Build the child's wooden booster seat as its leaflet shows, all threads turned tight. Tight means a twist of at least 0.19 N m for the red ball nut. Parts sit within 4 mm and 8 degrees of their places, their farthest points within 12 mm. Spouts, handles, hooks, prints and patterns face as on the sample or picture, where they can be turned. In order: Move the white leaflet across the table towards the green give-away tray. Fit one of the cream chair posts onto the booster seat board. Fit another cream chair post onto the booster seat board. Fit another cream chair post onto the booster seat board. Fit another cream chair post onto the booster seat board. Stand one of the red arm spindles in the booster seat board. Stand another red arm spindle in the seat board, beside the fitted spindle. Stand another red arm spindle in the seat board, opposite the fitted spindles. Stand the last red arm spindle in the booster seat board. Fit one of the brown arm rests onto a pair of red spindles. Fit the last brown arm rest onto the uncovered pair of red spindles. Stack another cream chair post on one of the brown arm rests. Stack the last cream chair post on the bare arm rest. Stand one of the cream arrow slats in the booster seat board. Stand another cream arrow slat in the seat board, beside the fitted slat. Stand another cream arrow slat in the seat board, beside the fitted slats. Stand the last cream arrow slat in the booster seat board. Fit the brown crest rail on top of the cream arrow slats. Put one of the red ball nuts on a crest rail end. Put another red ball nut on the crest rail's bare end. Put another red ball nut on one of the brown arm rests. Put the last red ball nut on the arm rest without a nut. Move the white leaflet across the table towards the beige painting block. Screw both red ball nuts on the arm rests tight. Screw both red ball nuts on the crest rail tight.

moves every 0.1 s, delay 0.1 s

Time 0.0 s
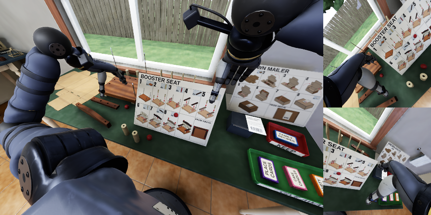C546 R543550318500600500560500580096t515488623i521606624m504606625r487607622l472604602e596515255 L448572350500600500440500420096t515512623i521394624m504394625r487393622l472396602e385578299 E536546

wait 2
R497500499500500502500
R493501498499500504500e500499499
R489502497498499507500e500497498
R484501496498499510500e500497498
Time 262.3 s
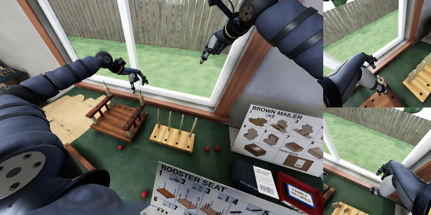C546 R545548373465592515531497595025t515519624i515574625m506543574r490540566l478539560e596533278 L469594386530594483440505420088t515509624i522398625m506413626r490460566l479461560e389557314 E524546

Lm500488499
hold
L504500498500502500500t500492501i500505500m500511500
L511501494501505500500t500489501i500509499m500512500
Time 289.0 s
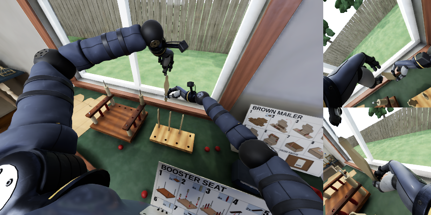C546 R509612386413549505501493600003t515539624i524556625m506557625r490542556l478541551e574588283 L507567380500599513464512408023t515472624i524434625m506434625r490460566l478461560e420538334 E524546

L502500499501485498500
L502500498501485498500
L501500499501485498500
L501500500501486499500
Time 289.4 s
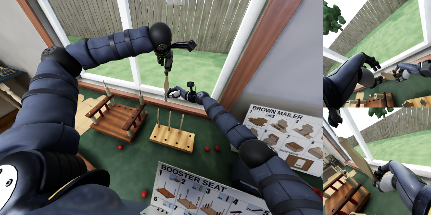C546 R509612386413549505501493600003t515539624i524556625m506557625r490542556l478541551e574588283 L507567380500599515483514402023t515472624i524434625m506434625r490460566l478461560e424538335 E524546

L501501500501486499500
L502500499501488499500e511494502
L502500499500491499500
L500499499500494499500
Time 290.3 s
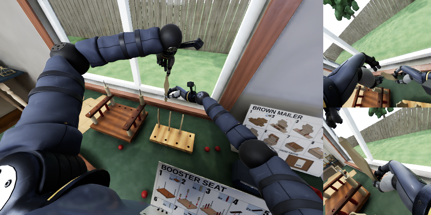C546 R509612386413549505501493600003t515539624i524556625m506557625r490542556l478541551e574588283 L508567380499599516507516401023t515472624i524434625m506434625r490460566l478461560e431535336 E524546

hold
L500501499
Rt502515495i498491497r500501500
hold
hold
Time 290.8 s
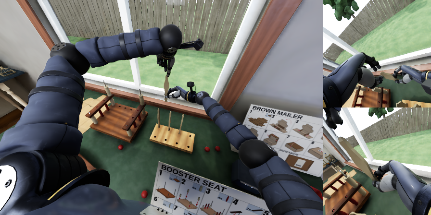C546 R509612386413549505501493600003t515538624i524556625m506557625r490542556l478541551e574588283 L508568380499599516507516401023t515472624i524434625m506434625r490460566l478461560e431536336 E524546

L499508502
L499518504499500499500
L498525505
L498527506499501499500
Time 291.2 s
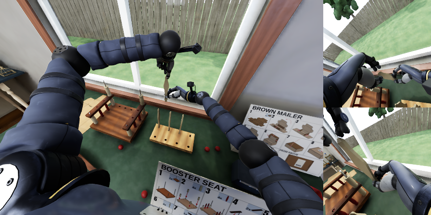C546 R509612386413549505501493600003t515538624i523556625m506557625r490543556l478541551e574588283 L508573381499599515507515401023t515472624i524434625m506434625r490460566l478461560e430538337 E524546

L499528505
L500526504e498509501
L500522503
L500517502
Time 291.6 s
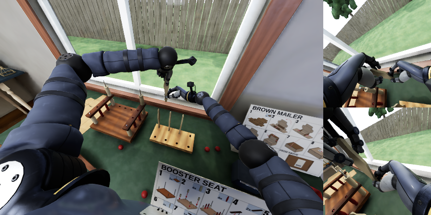C546 R509613386413549505501493600003t515538624i523556625m506557625r490543556l478541551e574588283 L507586383500599514506514401023t515472624i524434625m506434625r490460566l478461560e429544337 E524546

L500510501
L500503500
hold
Lt500497500i500504500m500504500
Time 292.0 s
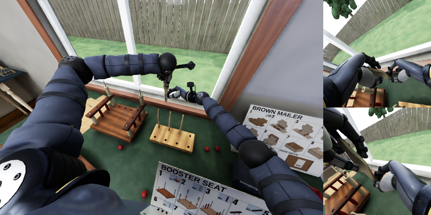C546 R509613386413549505501493600003t515538624i523556625m506557625r490543556l478541551e574588283 L507589384500599514506514401023t515472624i524434625m506434625r490460566l478461560e429545337 E524546

Lm500505500
Lt500497500i500505500m500505500
Lt500497501i500505500m500505500
Li500505500m500505500
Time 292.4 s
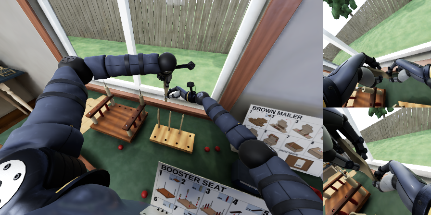C546 R509613386413549505501493600003t515538624i523556625m506557625r490543556l478541551e574588283 L507589384500599514506514401015t515469624i524438625m506439625r490460566l478461560e429545337 E524546

Lt500497500i500505500m500505500
Lt500495500i500505500m500505500
Lt500494500i500505500m500505500
Li500505500m500505500
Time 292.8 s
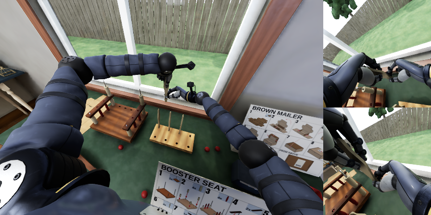C546 R509613386413549505501493600003t515538624i523556625m506557625r490543556l478541551e574588283 L507589384500599514506514401006t515465625i524444626m506444626r490460566l478461560e429545337 E524546

Lt500492497i499504498m500504497
Lt502475489i497511495m499511493r500500497l500500498
Lt505462479i495517491m499517489l501500497
Lt506459476i495519490m498519488r500500497
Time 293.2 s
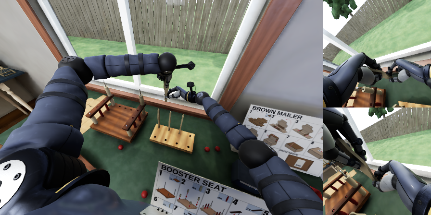C546 R509612386413549505501493600003t515538624i523556625m506557625r490543556l478541551e574588283 L507589384500599514506514401002t515463624i523446625m505446625r490460564l479461558e429545337 E524546

Lt506460477i496521489m499520488r500500497l501499497
Lt506462478r500500497
Li495521490r500500497l501500498
Lr500500497l500500498
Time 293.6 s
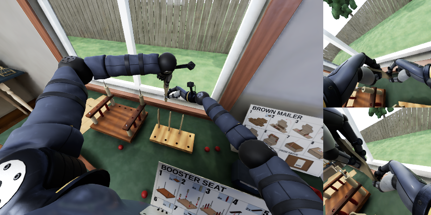C546 R509612386413549505501493600003t515538624i523556625m506557625r490543556l478541551e574588283 L507589384500599514506514401001t515462624i523446625m507446625r490460560l479460555e429545337 E524546

Rt501513496i499494497m500495498
Rt500504499i500498499m500498499 Lt506461478r500499497l500500498
Rt500499500i500501500m500501500
Rt500498500i500502500m500502500 Ll500499498
Rt500497500i500503500m500503500
Rt500496500i500504500m500504500 Lr499499499
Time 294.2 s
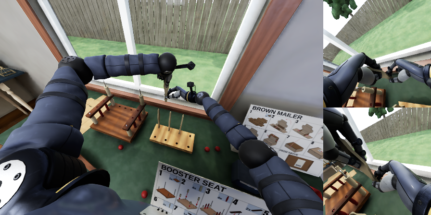C546 R509613386413549505501493600007t515536625i524557625m506558625r490543556l478541551e574588283 L507589384500599514506514401001t515462624i524446625m507446625r491459557l479460552e429545337 E524546

Rt500490499i500509500m500509500r500499502l500499501
Rm500507500r500498506l500498505
Rt500494499r500500505l500499504 Lr500498499l500499499
Rt500498500r500499503
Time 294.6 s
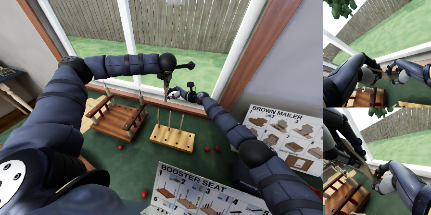C546 R509613386413549505501493600022t515528624i524565625m506566625r490541558l478540553e574588283 L507589384500599514506514401001t515462624i524446625m507446625r490458557l478459551e429545337 E524546

R502499500r500500502l501500502
R509494499r500500502
R518488499500500499500r500500502l500500502
R524477498499501497500r500500502l500500502e525483499
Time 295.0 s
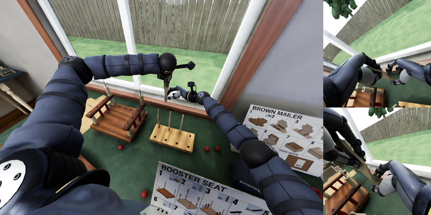C546 R512611386413549505502493600026t515526624i524567625m506567625r490541563l479540557e577587282 L507589384500599514506514401001t515462624i524446625m507446625r490457556l478458551e429545337 E524546

R525466498499502495500r500500502e531473499
R515454498498504491500r500500502e529458502
R504447498497507487500l501500501e523443504
R503443497497508485500r500499501e516437503
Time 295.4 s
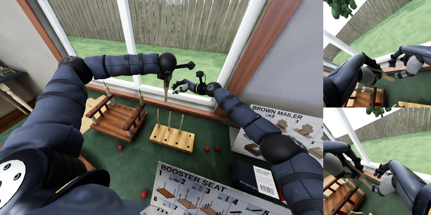C546 R520597385418556507505495600026t515526624i524567625m506567625r490541565l478540558e587575283 L507589384500599514506514401001t515462624i524446625m507446625r490457556l478458551e428545337 E524546

R508445494496508485500e510438501 Le500500500
R516448491496508485500l500499501e508442496
R523451488496508485500e508449491
R529455485496507486500e508455489
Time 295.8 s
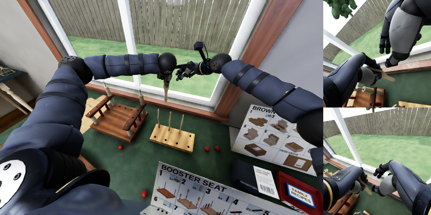C546 R526571382437576513518497598026t515526624i524567625m506567625r490540566l479539560e594543282 L507589384500599514506514401001t515462624i524446625m507446625r490457556l478458551e429545337 E524546

R531459483497507486500e508460487
R530462484497507486500e505464486
R528465485497506487500e502468488
R522473489497504490500
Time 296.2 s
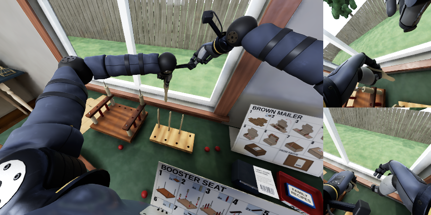C546 R538556376454587516527497596026t515526624i524567625m506567625r490540566l479539560e596530277 L507589384500599514506514401001t515462624i524446625m507446625r490457556l478458551e429545337 E524546

R514482493498503494500
R506492497499501497500
R502498499500500499500
R500500500
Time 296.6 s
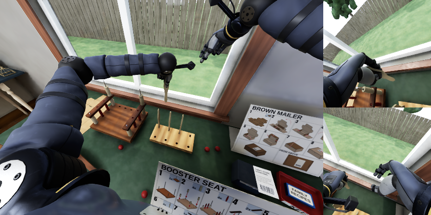C546 R546548372464592515531497595026t515526624i524567625m506567625r490540566l479539560e596523274 L507589384500599514506514401001t515462624i524446625m507446625r490457556l478458551e429545337 E524546

hold
R499499500
R499492500
R500483500
R500475499
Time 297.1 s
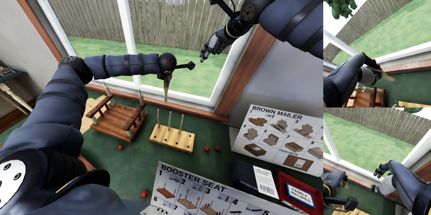C546 R546546373464592515531497595026t515526624i524567625m506567625r490540566l479539560e596523274 L507589384500599514506514401001t515462624i524446625m507446625r490457556l478458551e429545337 E524546

R500471499 L500500501
R500474500 L500500510500501500500
R500482500 L500500520500503500500
R500491500 L494502531499505500500
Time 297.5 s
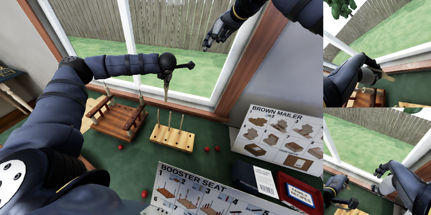C546 R546534373464592515531497595026t515526624i524567625m506567625r490540566l479539560e591518275 L507589387500599514505514401001t515462624i524446625m507446625r490457556l478458551e429546338 E524546

L485504538499507500500
R500500501 L471506535499508500500e480503494
L459508526499508500500e471502490
Re499497498 L452509516499507500500
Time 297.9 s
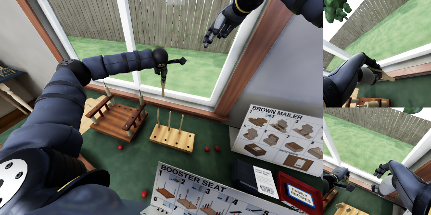C546 R546533373464592515531497595026t515526624i524567625m506567625r490540566l479539560e591518274 L501591400501599512496512401001t515462624i524446625m507446625r490457556l478458551e424547336 E524546

L449509509499507500500
L449509507499507500500
L450510506499507501500
L450512505499507501500
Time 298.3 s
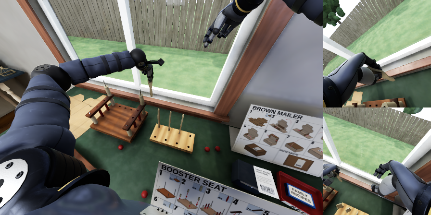C546 R546533373464592515531497595026t515526624i524567625m506567625r490540566l479539560e591517274 L477595406502600510483510402001t515462624i524446625m507446625r490457556l478458551e405550327 E524546

L452514501499507500500
L462519486499507500500
L473524472499507500500
L485528466498506501500
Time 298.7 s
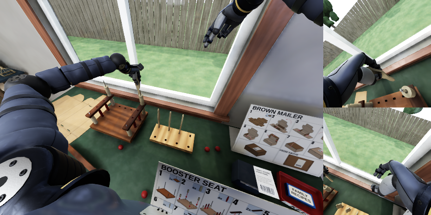C546 R546533373464592515531497595026t515526624i524567625m506567625r490540566l479539560e591517274 L459602405502600508474508404001t515462624i524446625m507446625r490457556l478458551e395553319 E524546

L493528469498505501500
L498525480499503500500
L500519492
R500500500 L500510498
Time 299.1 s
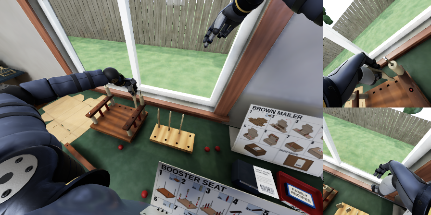C546 R546533373464592515531497595026t515526624i524567625m506567625r490540566l479539560e591517274 L455615392502600506467506406001t515462624i524446625m507446625r490457556l478458551e387556311 E524546

hold
L500500499
hold
hold
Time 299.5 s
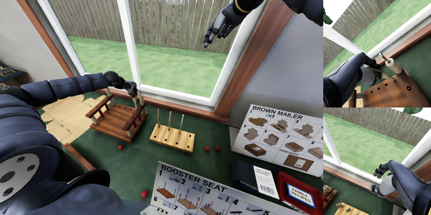C546 R546533373464592515531497595026t515526624i524567625m506567625r490540566l479539560e591517274 L454616392502600506467506406001t515462624i524446625m507446625r490457556l478458551e387556311 E524546

L500501500500501501500
L500502499501502501500
L500504499
L500506499
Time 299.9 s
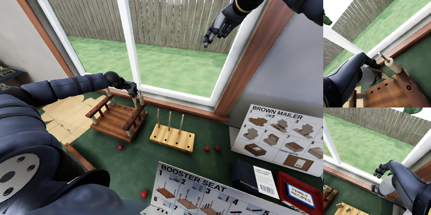C546 R546533373464592515531497595026t515526624i524567625m506567625r490540566l479539560e591517274 L454617391501600507465507406001t515462624i524446625m507446625r490457556l478458551e387556311 E524546

L500507500
L500506500
L500504500
hold
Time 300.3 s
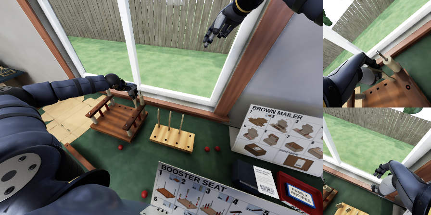C546 R546533373464592515531497595026t515526624i524567625m506567625r490540566l479539560e591517274 L454619392501600507465507407001t515462624i524446625m507446625r490457556l478458551e387557312 E524546

hold
L500504500
L500507500
L500508500
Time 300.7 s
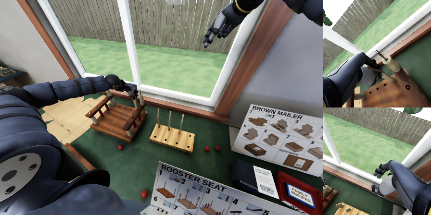C546 R546533373464592515531497595026t515526624i524567625m506567625r490540566l479539560e591517274 L454620392501600507465507407001t515462624i524446625m507446625r490457556l478458551e387557312 E524546

L500507500
L500505500
hold
hold
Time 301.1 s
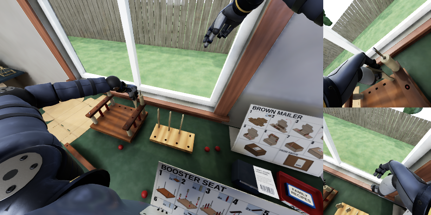C546 R546533373464592515531497595026t515526624i524567625m506567625r490540566l479539560e591517274 L454622392501600507465507407001t515462624i524446625m507446625r490457556l478458551e388557312 E524546

hold
L500504499
L500506499e501497502
hold
L500505500
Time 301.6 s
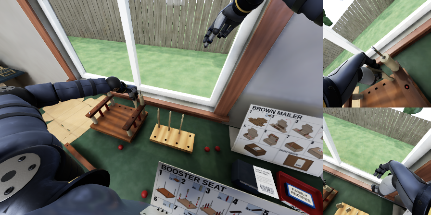C546 R545533373464592515531497595026t515526624i524567625m506567625r490540566l479539560e591517274 L454623392501600507465507407001t515462624i524446625m507446625r490457556l478458551e388557312 E524546

hold
hold
L500502500t504470486i496516493m498516492
L500500500t501489497i499506498m499506498
Lt500501500i501499500m499499500
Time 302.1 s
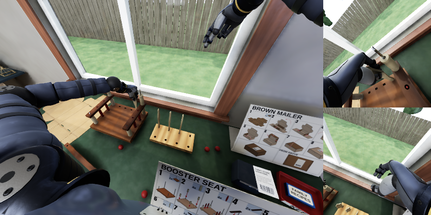C546 R546533373464592515531497595026t515526624i524567625m506567625r490540566l479539560e591517274 L455623392501600507465507407002t515463624i522446626m508446626r490457556l478458551e388557312 E524546

Lt500502500i502498500m499498500
Lt500502499i500497499m500497499
Lt500503499i500496499m500496499
Lt500507500i500491500m500492500r500502504l500501504
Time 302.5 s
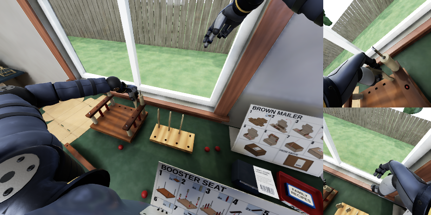C546 R546533373464592515531497595026t515526624i524567625m506567625r490540566l479539560e591517274 L454623392501600507465507407008t515465624i523443625m507443625r490457556l478458551e388557312 E524546

Lt500506500i500493500r500501503l500501503
Lt500503501r500502507l501502506
L501497499i500499500r500501504l500501502
L500489499r500500504l501502503
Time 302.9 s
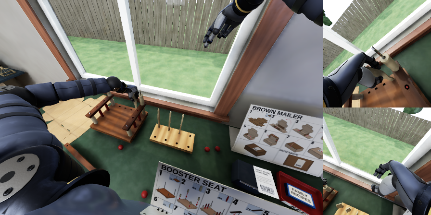C546 R546533373464592515531497595026t515526624i524567625m506567625r490540566l479539560e591517274 L455622391501600507465507407021t515471624i523436625m507435625r490459562l478460556e388557312 E524546

L500478499t500501500i500498501m499499500r500500502l501501503
L500464498500503500500i500499500r500500502
L500454498500506500500r500500502
L502449499500511500500t500501500r500500502l500500501
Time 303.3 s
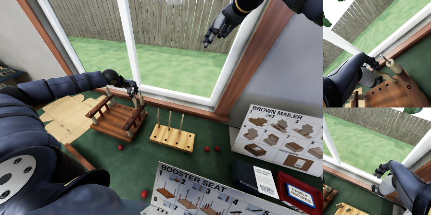C546 R546533373464592515531497595026t515526624i524567625m506567625r490540566l479539560e591517274 L454608391501600507461507408022t515472624i523435625m506435625r490459565l479461559e386554310 E524546

L508450501500516500500r500501501
L523462505499517500500r500501501
L539476508499518500500
L549489510500517500500e528492528
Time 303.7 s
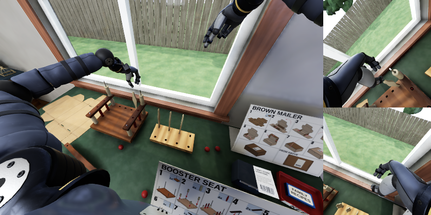C546 R546533373464592515531497595026t515526624i524567625m506567625r490540566l479539560e591517274 L462592392503600506442506419023t515472624i523435625m506434625r490460566l479462559e388552313 E524546

L553497511500516500500
L554500509500516500500
L554501506500516500500
L553500500500517500500
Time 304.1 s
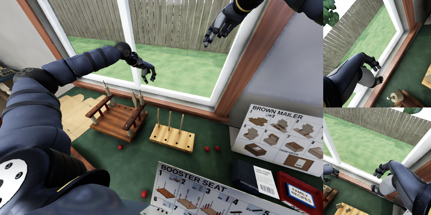C546 R546532373464592515531497595026t515526624i524567625m506567625r490540566l479539560e591517274 L488590396504600504421506439023t515472624i523435625m506434625r490460566l479462559e407549328 E524546

L552500492500518500500
L548500482500518500500e528501514
L543500472500519500500e522499510
L536500463500519500500e513499505
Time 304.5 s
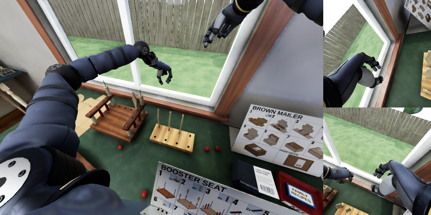C546 R545533372464592515531497595026t515526624i524567625m506567625r490540566l479539560e591517274 L507591390504600503409505460023t515472624i523435625m506434625r490460566l479462559e418550334 E524546

L531500456500517499500
L525499452500516499500
L522500450500516500500
L521501449500516500500
